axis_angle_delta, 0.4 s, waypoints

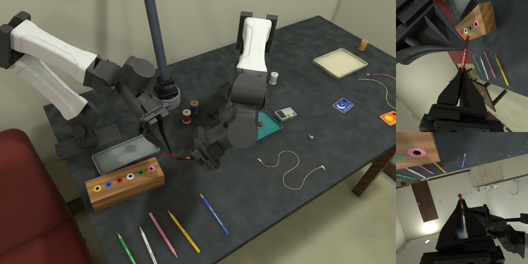R 314 -133 897, 89 22 -39, -21 98 6, 6. L 363 -126 926, -18 -82 -54, 58 35 -73, 6. Camera 771 -318 1507, -58 34 -74, 48 88 3

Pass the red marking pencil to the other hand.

right position: 0.0 0.0 0.0; rotation: -0.70 -0.56 0.45 0.2; gripper: 2.8
left position: 0.2 0.0 -0.1; rotation: 0.43 -0.70 0.57 0.8; gripper: 0.0
